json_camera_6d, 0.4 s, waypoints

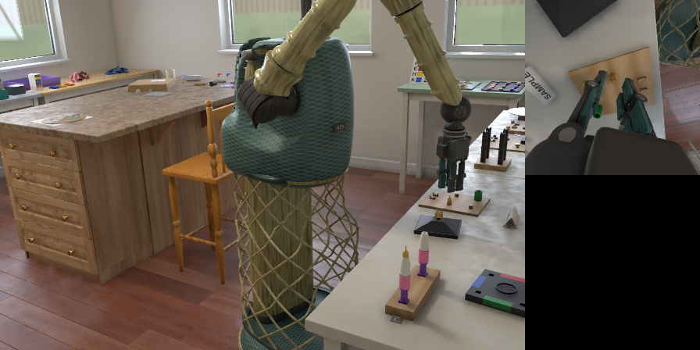R 575 26 1643, 5 95 32, -36 -28 89, 30. Base. Camera 655, -5 -95 -32
{"arm": {"position": [0.575, 0.026, 1.643], "rotation": [-0.930, 0.161, -0.330, -0.364, -0.283, 0.887], "gripper": 0.030}, "base": [0.000, 0.000, 0.000]}

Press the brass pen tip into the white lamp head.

{"arm": {"position": [0.577, 0.063, 1.653], "rotation": [-0.895, 0.184, -0.405, -0.442, -0.269, 0.856], "gripper": 0.024}, "base": [0.000, 0.000, 0.000]}
